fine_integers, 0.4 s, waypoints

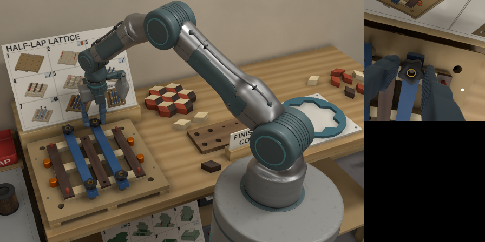R 625 315 96, -1 0 -100, -6 -100 0, 40. Base. Camera -655 604 1077, 72 -34 -60, -41 -91 2
62537,31506,9553,31377,-968,-92,4015,0,0,0

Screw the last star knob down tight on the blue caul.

62177,31663,9601,31141,-3950,-64,3069,4,21,1
